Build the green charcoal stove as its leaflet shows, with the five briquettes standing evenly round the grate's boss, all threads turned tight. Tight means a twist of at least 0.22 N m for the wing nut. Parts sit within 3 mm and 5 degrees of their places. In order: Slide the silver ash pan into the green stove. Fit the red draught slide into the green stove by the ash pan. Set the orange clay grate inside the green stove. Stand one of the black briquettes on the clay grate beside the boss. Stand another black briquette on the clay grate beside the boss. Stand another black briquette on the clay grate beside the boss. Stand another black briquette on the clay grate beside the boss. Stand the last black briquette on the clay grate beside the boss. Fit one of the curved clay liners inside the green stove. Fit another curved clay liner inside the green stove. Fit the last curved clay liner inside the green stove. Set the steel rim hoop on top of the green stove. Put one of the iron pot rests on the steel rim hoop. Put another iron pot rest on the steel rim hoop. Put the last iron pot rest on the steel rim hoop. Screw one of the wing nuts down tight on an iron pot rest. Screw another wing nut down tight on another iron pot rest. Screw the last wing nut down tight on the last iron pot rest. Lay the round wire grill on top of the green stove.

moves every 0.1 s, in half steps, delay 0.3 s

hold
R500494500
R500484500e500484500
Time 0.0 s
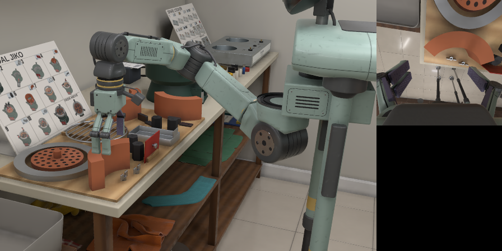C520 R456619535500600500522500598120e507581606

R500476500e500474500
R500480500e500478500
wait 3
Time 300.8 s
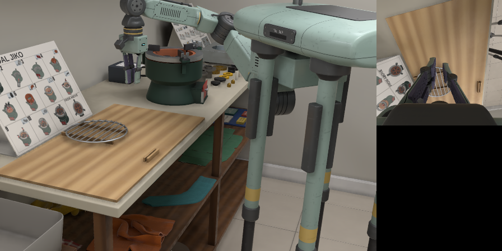C520 R454611653501600500585499448015e530572691

R436550420498486501500e426526452
R441546429499488503500e433526451
R453536445499490503500e451520461
R469522465499494503500
R485508486
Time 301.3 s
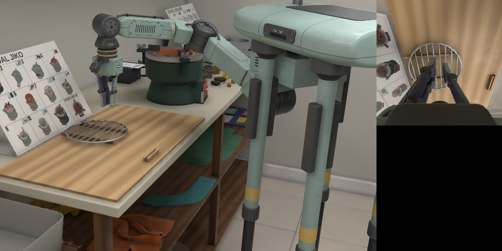C520 R436625631501600500592499460015e509578677

R495502496
R498500501500500500500
hold
hold
hold
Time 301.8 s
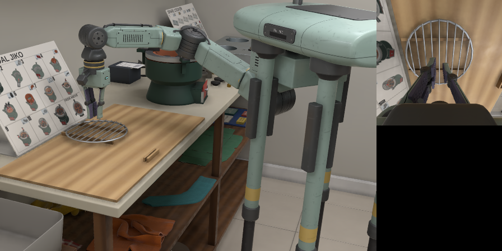C520 R430629624500600500593500464015e505579673

hold
R501516502500498500532
R504532502
R504540502
R501540502
R501538502
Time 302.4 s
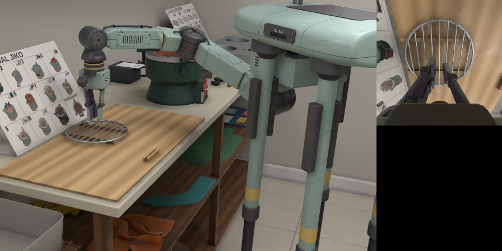C520 R430633624500600500594500465022e505581674

R500534500
R500518500
hold
hold
R500500500500500500484
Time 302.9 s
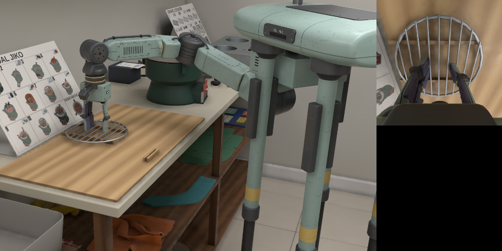C520 R431642625501600500594500465047e504586676

hold
hold
hold
hold
hold
R500496500
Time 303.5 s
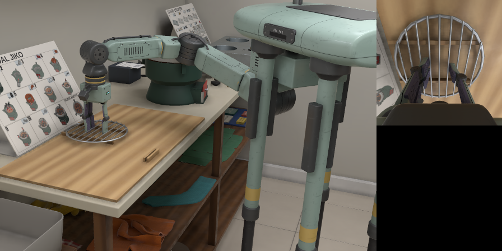C520 R431642625500600500594500465043e504586676

R502474503e506482498
R506448513e516468501
R522432543
R538428576500498500500
R547430596498496501500
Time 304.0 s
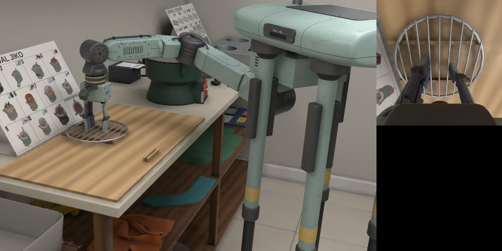C520 R431638625500600500594500465043e506582676

R549434600500496500500e570474546
R549436600502496499500e569474537
R549436600501496497500e566478532
R550436601e566480530
R550436601500496500500e563480525
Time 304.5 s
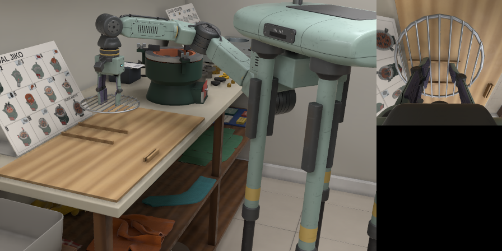C520 R443618650499600500595501468043e523575688

R549436600502496499500e557482519
R550436601502496499500e552484515
R550442601e550486512
R551448603502498499500e546488510
R555454608502496499500e543492509
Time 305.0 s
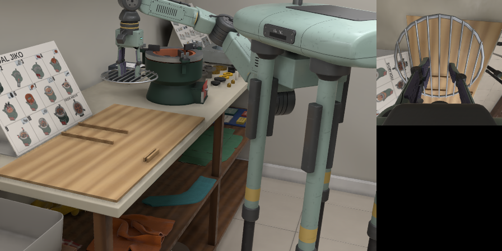C520 R455602675500600500596500471043e540570695

R555466608500496500500e538496510
R554476611500496500500e536500510
R556484614502496499500e532498507
R558490616502496499500e529496504
R555492612502496499500e522492500
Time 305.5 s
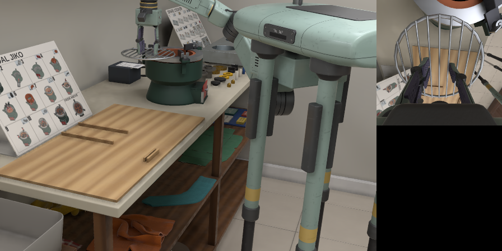C520 R470590704499600499597500475043e552569698

R554494611e513492498
R551496606502498499500e501492494
R538496580503496501500e495494496
R523496552e492496496
R510496525e495496496
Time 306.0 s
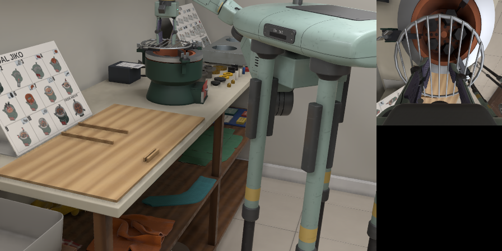C520 R485588735500600499598500478043e556568698

R503498508
hold
hold
hold
hold
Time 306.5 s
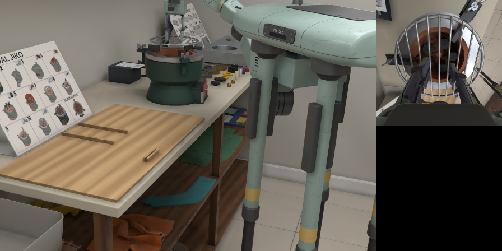C520 R490588745500600500598500480043e555567698

R499500498
R497502499
hold
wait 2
R502508499
R502518496
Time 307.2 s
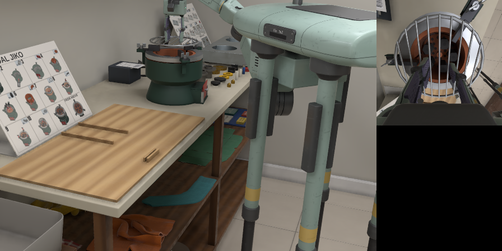C520 R489588745500600500598500480043e555567698

R503520498
R502514499
R500508500
hold
hold
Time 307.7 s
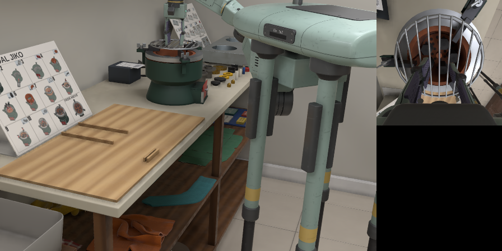C520 R490592744500600501598500480043e558569699

hold
R500500500500500500510
R500500500500500500506
hold
hold
R500490500
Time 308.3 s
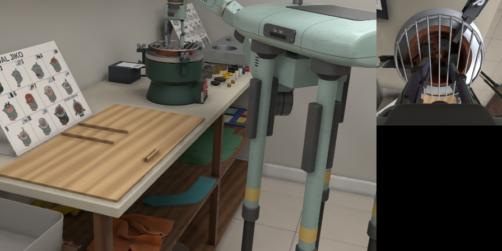C520 R490593745500600500598500480047e558569699

R502470499
R521460488e509476489
R554464473e560474493
R582478461e600482497
R595488454e615488494
